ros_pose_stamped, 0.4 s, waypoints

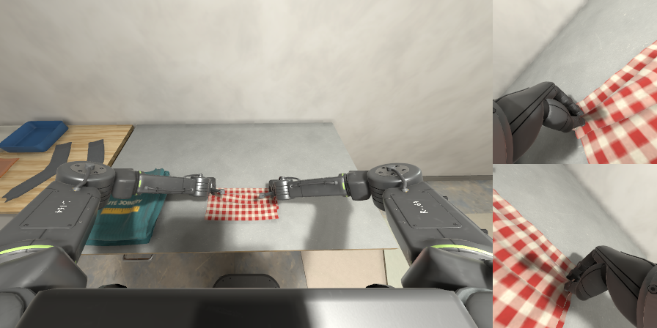R 494 -119 830, -10 0 -99, 99 4 -10, 0, tips 14 28 104, 18 39 104, 3 38 106, -11 39 102, -23 39 92. L 506 156 832, -10 -1 -99, -99 -2 10, 0, tips 13 -30 105, 18 -41 105, 5 -40 105, -10 -38 102, -23 -40 92. Base. Head 0 52. Camera 130 0 1530, 61 0 -79, 0 -100 0
right_pose: {position: {x: 0.4937, y: -0.1192, z: 0.8299}, orientation: {x: -0.693, y: -0.720, z: 0.036, w: 0.036}}
right_gripper: {position: 0.0000}
right_thumb: {thumb_x: 0.0137, thumb_y: 0.0276, thumb_z: 0.1041}
right_index: {index_x: 0.0182, index_y: 0.0389, index_z: 0.1044}
right_middle: {middle_x: 0.0026, middle_y: 0.0383, middle_z: 0.1058}
right_ring: {ring_x: -0.0106, ring_y: 0.0386, ring_z: 0.1024}
right_little: {little_x: -0.0233, little_y: 0.0393, little_z: 0.0917}
left_pose: {position: {x: 0.5059, y: 0.1565, z: 0.8320}, orientation: {x: 0.712, y: -0.700, z: -0.034, w: 0.038}}
left_gripper: {position: 0.0000}
left_thumb: {thumb_x: 0.0131, thumb_y: -0.0296, thumb_z: 0.1052}
left_index: {index_x: 0.0180, index_y: -0.0413, index_z: 0.1053}
left_middle: {middle_x: 0.0050, middle_y: -0.0402, middle_z: 0.1048}
left_ring: {ring_x: -0.0101, ring_y: -0.0381, ring_z: 0.1023}
left_little: {little_x: -0.0228, little_y: -0.0401, little_z: 0.0918}
base: {forward: 0.0000, left: 0.0000, turn_left: 0.000}
head: {pan: 0.000, tilt: 0.906}

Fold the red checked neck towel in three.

right_pose: {position: {x: 0.4965, y: -0.1190, z: 0.8235}, orientation: {x: -0.697, y: -0.717, z: 0.020, w: 0.020}}
right_thumb: {thumb_x: 0.0166, thumb_y: 0.0597, thumb_z: 0.0880}
right_index: {index_x: 0.0152, index_y: 0.0218, index_z: 0.0952}
right_middle: {middle_x: 0.0044, middle_y: 0.0292, middle_z: 0.0999}
right_ring: {ring_x: -0.0106, ring_y: 0.0393, ring_z: 0.1024}
right_little: {little_x: -0.0231, little_y: 0.0401, little_z: 0.0917}
left_pose: {position: {x: 0.5096, y: 0.1567, z: 0.8234}, orientation: {x: 0.710, y: -0.703, z: -0.017, w: 0.021}}
left_thumb: {thumb_x: 0.0175, thumb_y: -0.0658, thumb_z: 0.0854}
left_index: {index_x: 0.0149, index_y: -0.0222, index_z: 0.0952}
left_middle: {middle_x: 0.0044, middle_y: -0.0320, middle_z: 0.1000}
left_ring: {ring_x: -0.0100, ring_y: -0.0379, ring_z: 0.1022}
base: {forward: 0.0000, left: -0.0001, turn_left: 0.000}
